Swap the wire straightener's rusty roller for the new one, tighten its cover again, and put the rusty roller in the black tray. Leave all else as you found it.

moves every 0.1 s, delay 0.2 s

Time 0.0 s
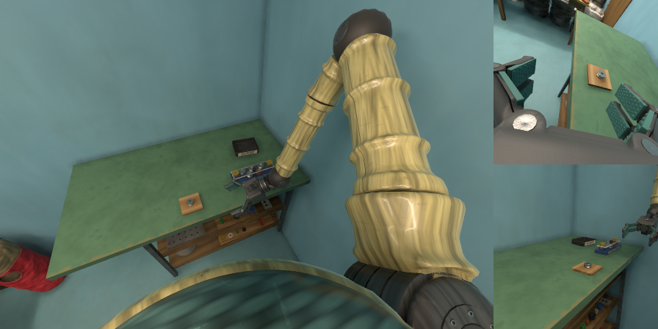C547 R480676357414547482473487595112e562532373

hold
B500500503
B500500509
B500500518
R499500500 B500500528
R498500500 B500500537
B500500545
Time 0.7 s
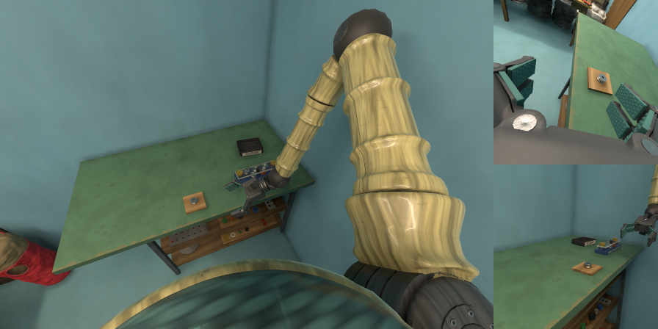C547 R480676357414547482473487595112e562532373

R498500499 B500500552
B500500559
B500500566
B500500571
B500500575
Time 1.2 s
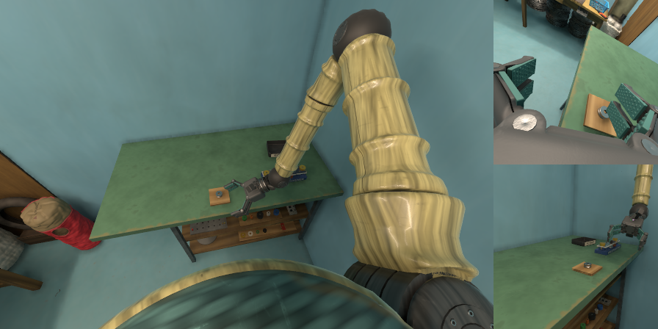C547 R479676357414547482473487595112e561532373

R499499499 B500500578
B500500580
B500500582
R499500500 B500500582
B500500581
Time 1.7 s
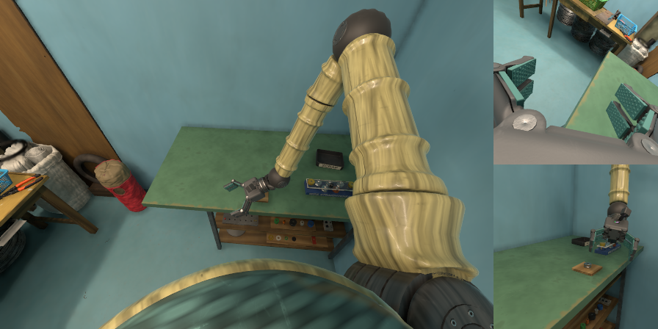C547 R479676357414547481472487595112e561532373

B500500578
B500500576
B500500572
B500500566
B500500559
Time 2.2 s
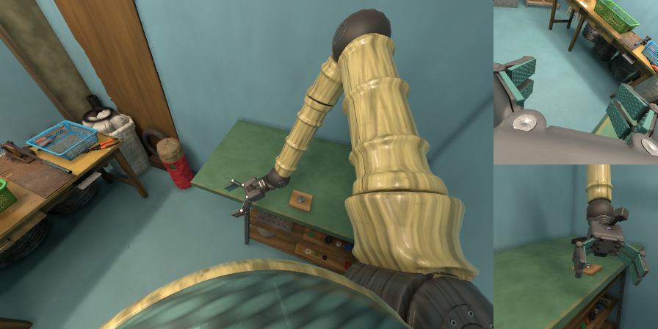C547 R479676357414547481472487595112e561532373

B500500553
R501499499 B500500546
B500500537
R501500500 B500500529
R501500500 B500500520
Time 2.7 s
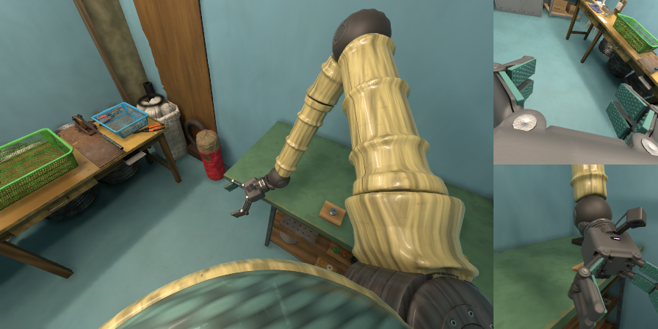C547 R480676357414547482472487595112e562532373

B500500511
R501499500 B502500503
B509500499
R500500500 B518500499
B526500499
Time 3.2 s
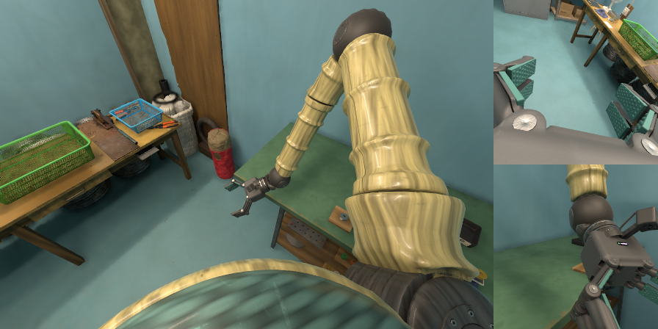C547 R480675358414547482473487595112e561532374

B535500499
B543500499
B549500498
B554500498
B559500499
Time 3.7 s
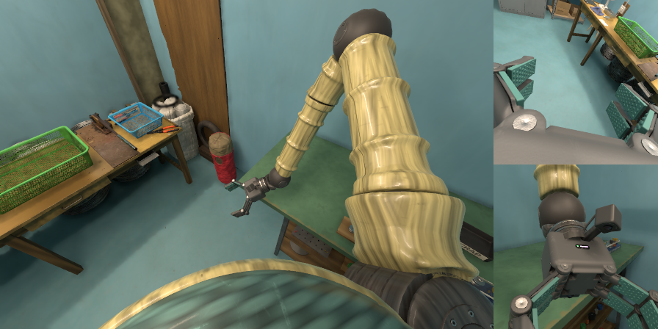C547 R480676357414547482473487595112e562532373

B561500499
B562500499
B562500499
B560500499
B556500499
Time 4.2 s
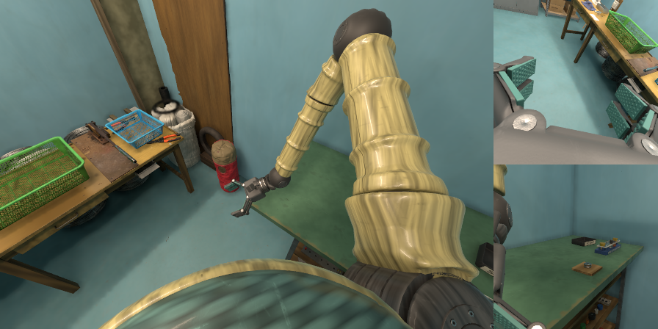C547 R480676357414547482473487595112e562532373

B551500499
B546500499
B538500499
B529500500
B521500500
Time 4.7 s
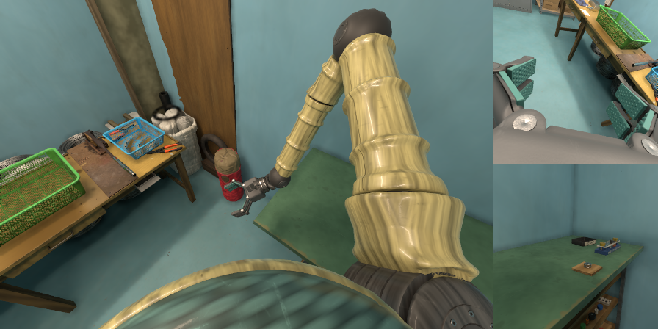C547 R480676357414547481472487595112e562532372

B512500500
B504500499
B500500494
B499500487
B500500480
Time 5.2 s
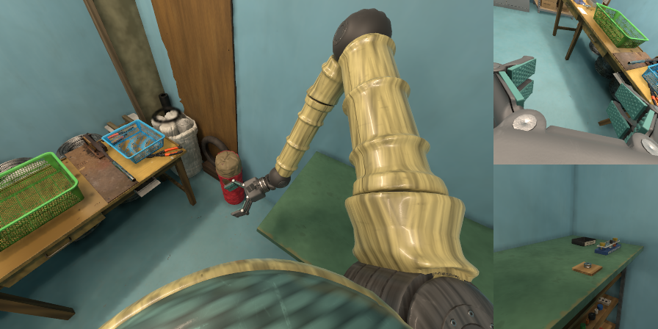C547 R480676357414547481472487595112e562532373

R501500501 B500500473
B500500465
R501500499 B500500459
B500500452
B499500446
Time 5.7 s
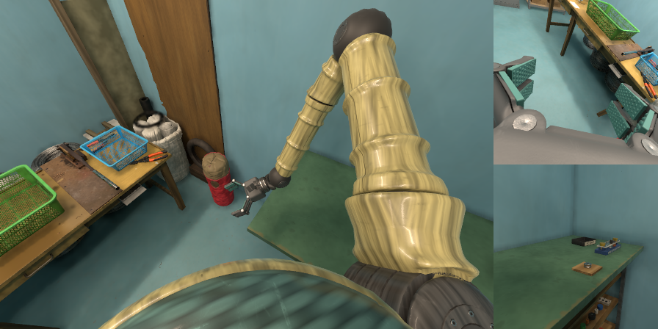C547 R480676357414547482472487595112e562532373

B500500441
R501499499 B500500436
B500500431
B500500428
B500500424
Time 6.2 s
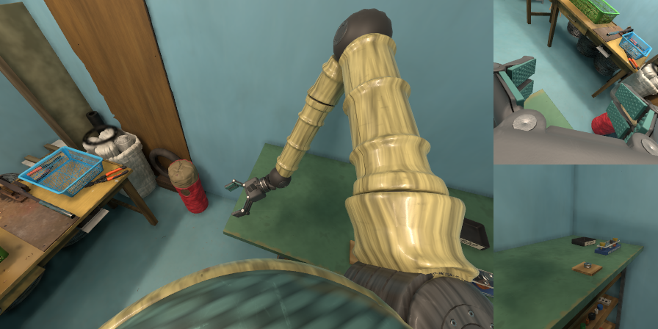C547 R480676357414547482473487595112e562532373

R500500500 B500500421
B500500419
B500500417
B500500416
B500500416
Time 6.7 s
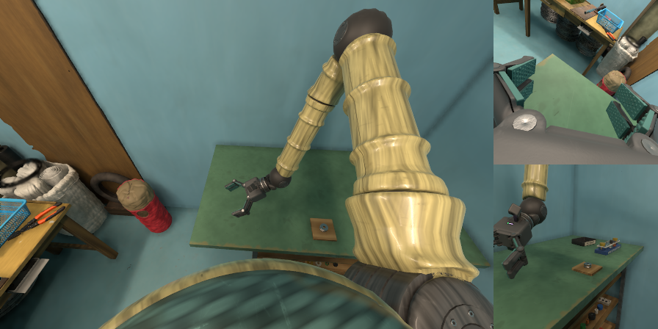C547 R481676357414547482472487595112e562532373

B500500416
B500500418
B500500419
B500500421
B500500424
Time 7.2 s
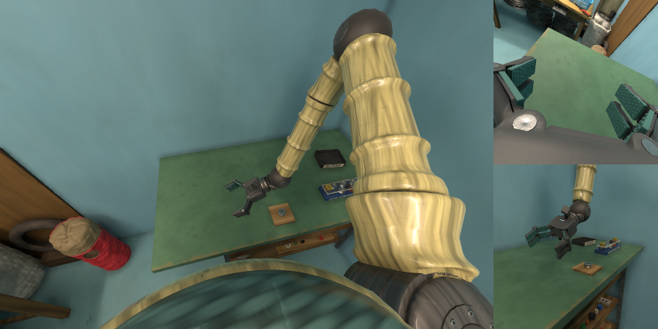C547 R481676357414547482473487595112e562532373

B500500427
B500500432
B500500437
B500500441
B500500447
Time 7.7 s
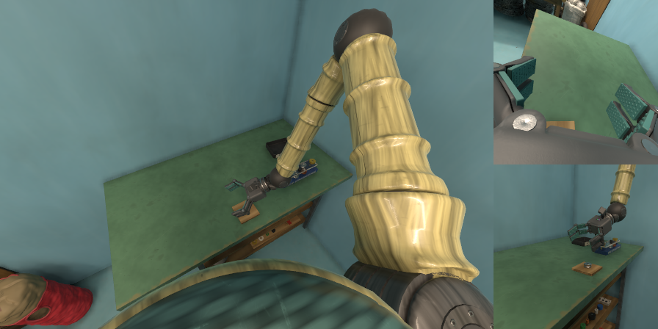C547 R480676357414547482473487595112e562532373

B500500453
R498500500 B500500459
B500500466
B500500474
B500500480
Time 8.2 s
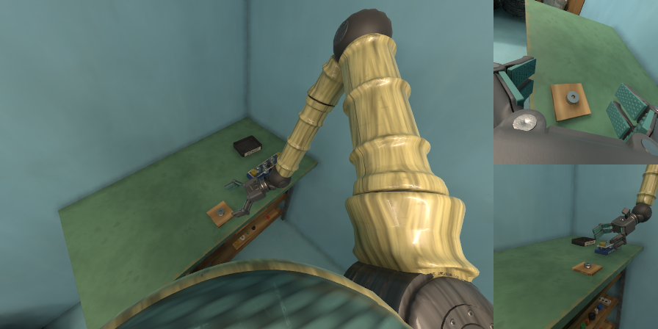C547 R480676357414547482473487595112e562532373

R498499499 B500500487
hold
hold
hold
B500500500
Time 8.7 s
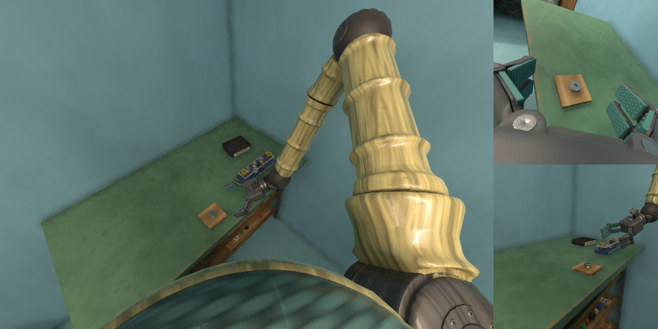C547 R480676357414547482473487595112e562532373

R499499500
R496499501499502501500
R492498503499503502500
R489497504499504503500
R487496505498505504500
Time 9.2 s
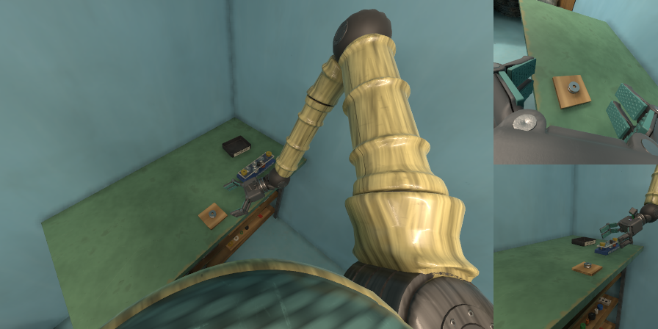C547 R478675358413545483475487596112e562533373

R485495506497506504500e500508502
R482494508497507505500e500509503
R479493510496509506500e503511503
R478492512496510507500e505513503
R478491514496511507500e505515503
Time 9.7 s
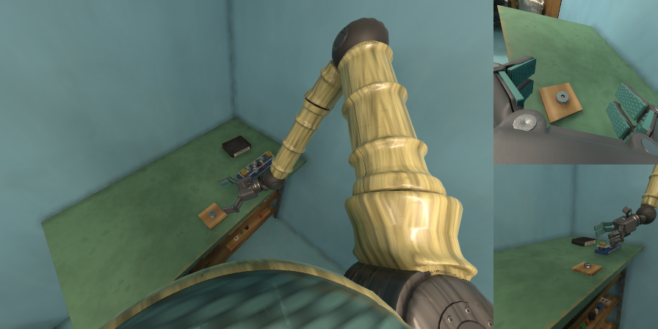C547 R469672362407537492488491599112e563538375

R477490517495513508500
R477489519494514508500
R477488521494515509500
R478488524494516509500
R481488526493517509500
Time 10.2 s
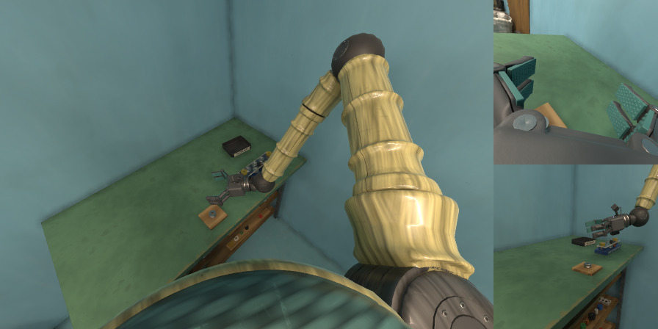C547 R457667372404523512512501599112e566546376

R484488528492518509500e511523502
R487488531492520510500e512525502
R491489533491521509500e511524502
R494490535490522509500e511524501
R498492535490522509500e510524501
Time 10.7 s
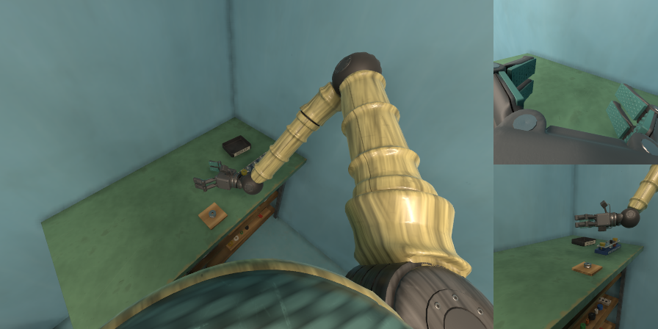C547 R449661388410512542544520588112e571557378

R503496534489523508500e512524500
R507497535489523508500e511524500
R512501534488524507500e512525499
R517502533487524506500e513523498
R520506530486524506500e513524497
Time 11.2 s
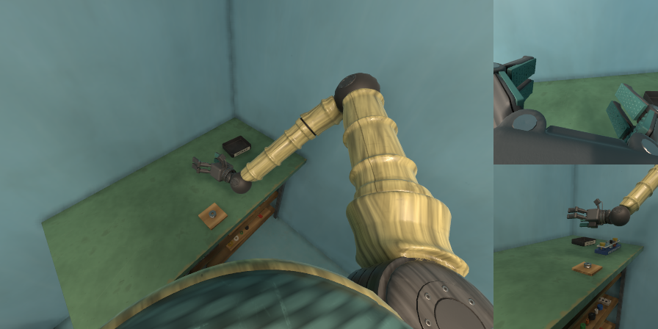C547 R451659407433512573570544556112e577570377

R524508527485524505500e513524496
R527511523484524504500e513523495
R529513519484524504500e513521495
R529514514484522503500e513520495
R530515511483521502500e514520494
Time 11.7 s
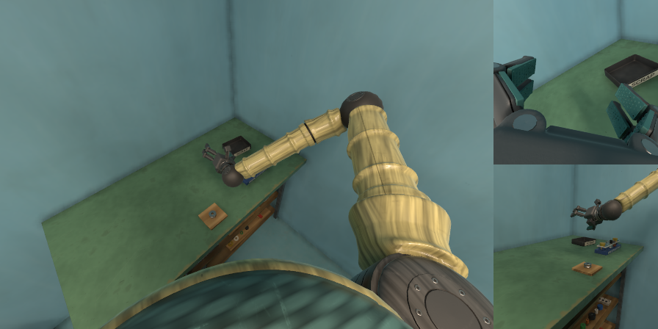C547 R464664421468531590580560507112e584582375

R530515507482520502500e514516494
R529514504482520502500e510513495
R526513502482518502500e510512495
R523511499482517503500e510510495
R521509497482516503500e511508495
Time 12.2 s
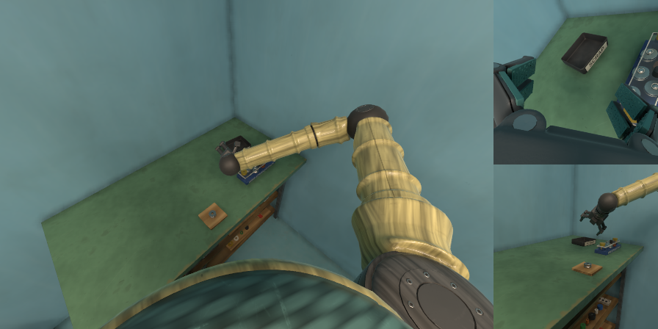C547 R480672425499560580570557458112e591590372

R518506497483514503500e508505496
R515505495483513504500e509503496
R512502494484512504500e507501497
R511500493484512504500e507502497
R508498492485511505500e506502497
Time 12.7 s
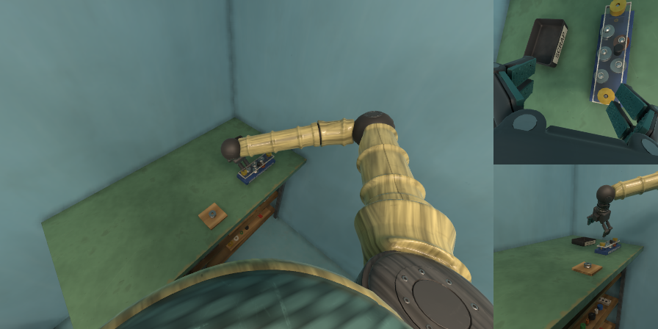C547 R490675422512583555551543425112e596593370

R506497491485510505500e506502497
R504496491486508505500e506502497
R503495491487507505500e506502497
R502493492488507505500e506501497
R501492492488507505500
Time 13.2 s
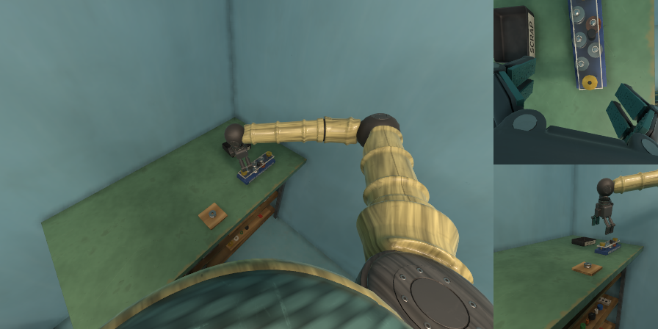C547 R493674418511595529533524409112e600594368

R500493492489506504500
R500493492491505504500
R499492493492504504500
R499492494492503504500
R500494495493503503500e503503498
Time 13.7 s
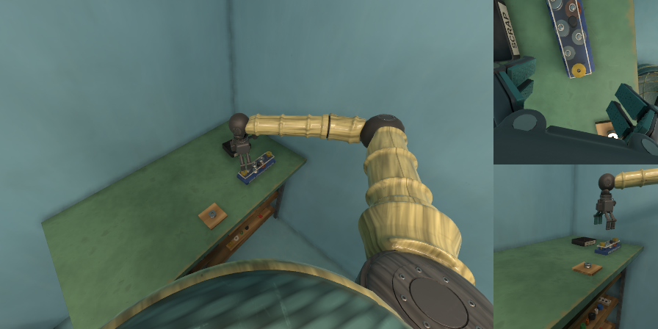C547 R494670414505599510521509403112e602594367

R499495496495503502500e503504498
R499496497496502502500
R499496498
R500497499499501501500
hold
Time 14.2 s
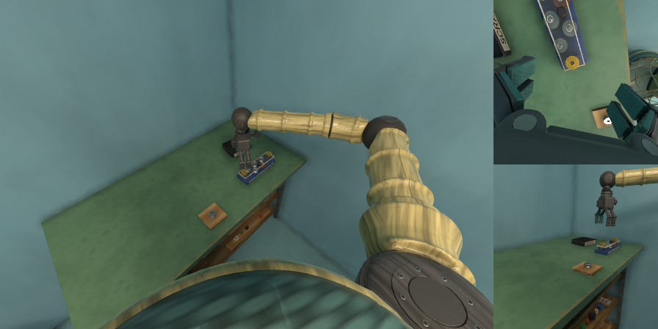C547 R493667412500600501517500401112e603595366

hold
hold
R499516502500500500460
R500532504500500500460
R500541505500499500460
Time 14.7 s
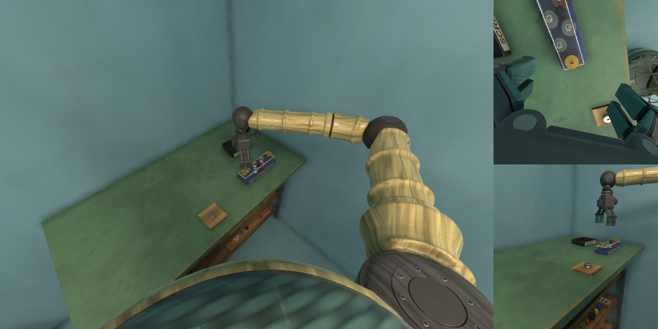C547 R494669412500600500516500401107e603595366

R501541506500499500469e494518499
R500535504e494517499
R500526502e496512499
R500519501
R500515500
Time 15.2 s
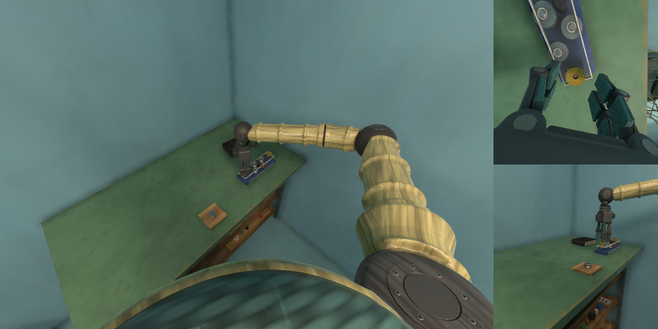C547 R494689415500600499517499401056e600603366

R499509500
R500504500
hold
R500500499500500500464
hold
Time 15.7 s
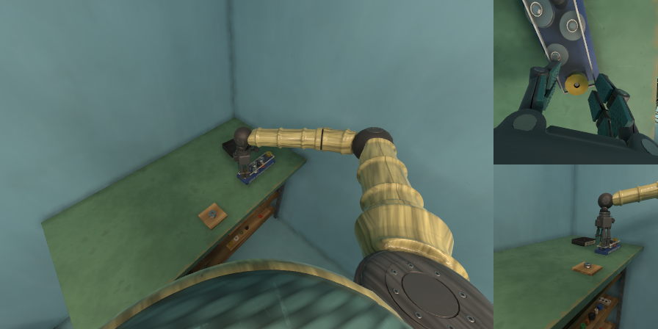C547 R494694415500600500517500401056e599605366

hold
hold
hold
hold
R498500499500479500500
R498499499500457500500e498496502
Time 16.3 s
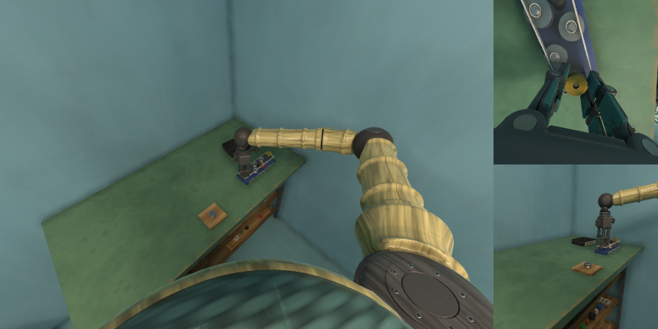C547 R494694415500600500517500401029e599605366

R498499500500448500500
R498499500501448500500
R498499500501448500500e499494502
R498500500501447500500
R498500500501447500500e500495501
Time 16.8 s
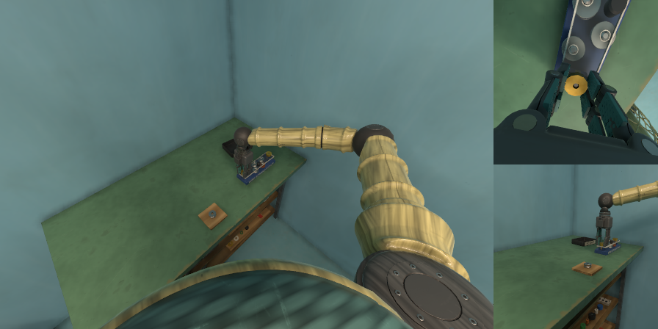C547 R494694415500600500582500443029e598602367

R498500500501447500500
R498500500501447500500
R498499500500447500500e500496501
R498499500500447500500
R498499500500448500500
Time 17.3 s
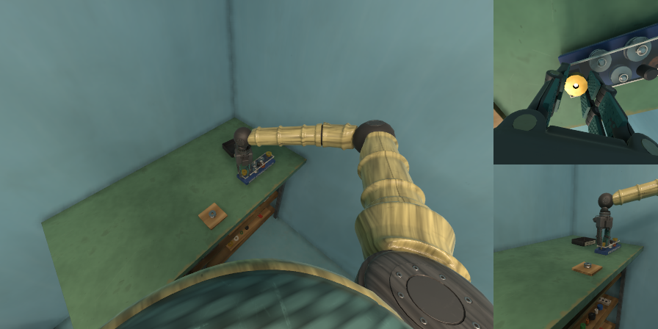C547 R494694415500600500593500537029e598599368

R498499500500447500500e499496501
R497499500500447501500
R497499500500447501500
R497499500500447501500
R497499500500447500500e499496501
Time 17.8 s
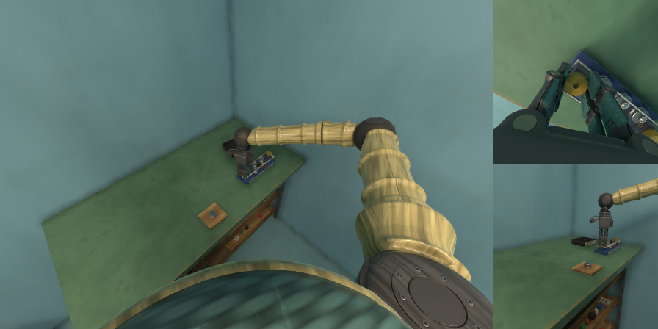C547 R494694415500600500522500598029e597596368

R497499500500448500500
R497499500500448500500
R497499499500447501500e499497501
R497499499500447501500
R498499499500447500500
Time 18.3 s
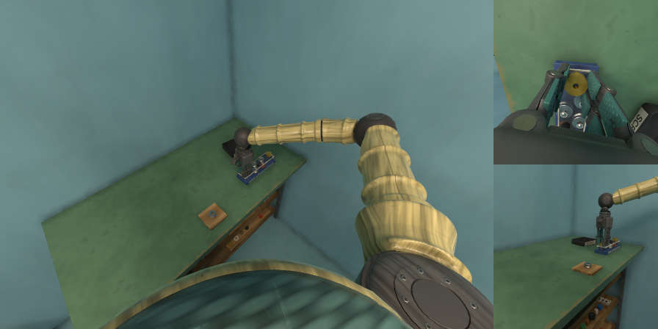C547 R494694415500600500431500572029e597593369

R497499499500448500500e499496501
R497499499500448500500
R498499499500447500500
R498499499500447500500e498498501
R498499499500448500500
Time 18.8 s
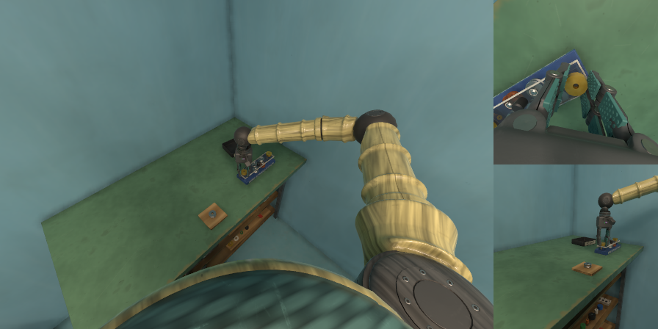C547 R494693415500600500401500483029e596590370

R498499499500463500500
R498499499500484500500
hold
hold
R499499499
